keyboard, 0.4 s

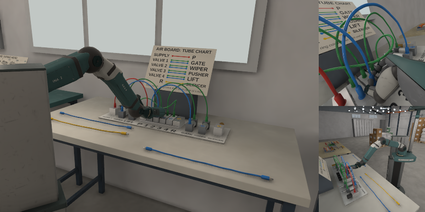R 7 443 1298, -3 50 87, 100 -5 6, 1, tips 18 35 105, 19 57 108, 7 45 63. Base. Camera 502, 1 29 96, 100 -4 0

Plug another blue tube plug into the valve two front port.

> f1 s6 e1 z10 thumb -2 -22 11 index -5 24 10 middle 0 -1 11
